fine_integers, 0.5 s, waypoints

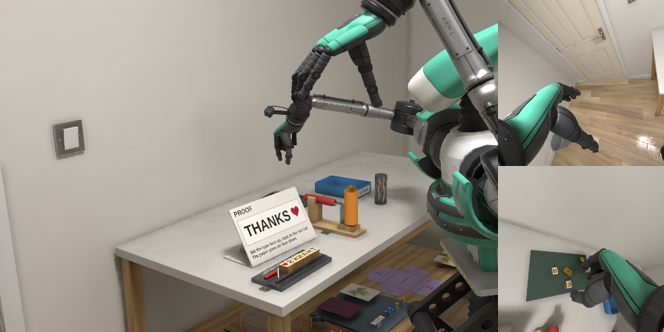R 450 -558 193, 0 1 -100, 42 -91 -1, 24, tips 15 20 125, 15 74 126, 6 43 74, -10 40 66, -22 39 60. L 378 356 511, 1 0 -100, -100 0 -1, 96, tips 15 12 123, 21 -106 124, 4 -106 125, -13 -107 122, -28 -104 102. Base. Camera 479 1275 652, 4 -97 -25, -100 -3 -4
44986,-55845,19285,-30545,-6795,-59,2420,1497,1971,12454,1507,7438,12587,645,4343,7376,-1018,4020,6579,-2157,3874,5968,37832,35604,51068,-22155,22188,-68,9600,1511,1200,12309,2107,-10568,12423,399,-10621,12529,-1252,-10690,12154,-2812,-10440,10220,0,0,0

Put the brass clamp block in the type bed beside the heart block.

47172,-64443,7090,-30825,-5638,-89,2400,1489,1981,12455,1503,7421,12584,616,4336,7378,-1024,4017,6568,-2108,3925,5936,37858,35599,51059,-22157,22189,-54,9600,1511,1200,12308,2107,-10566,12423,399,-10620,12530,-1251,-10690,12154,-2812,-10439,10220,2,4,-1
